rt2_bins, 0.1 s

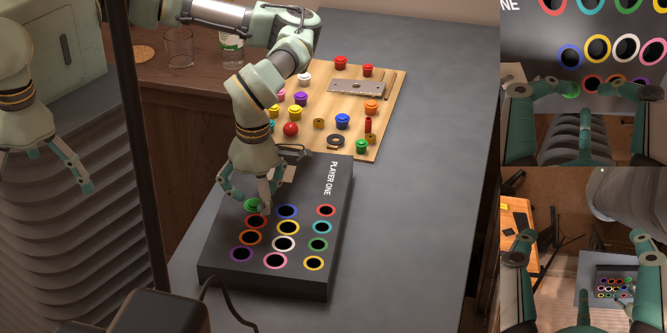R 306 -170 274, 0 0 -100, 0 100 0, 142, tips 0 -82 147, 71 41 147, -71 41 147. L 456 165 92, 0 0 -100, 85 -53 0, 43, tips 0 31 133, 27 -10 133, -27 -12 133. Base. Camera 1208 -625 1022, -55 57 -61, 74 67 -5

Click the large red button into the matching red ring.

0 128 128 128 128 128 128 0 128 128 128 128 128 128 128 128 128 120 145 131 128 128 131 158 128 128 128 126 128 128 128 128 128 128 128 128
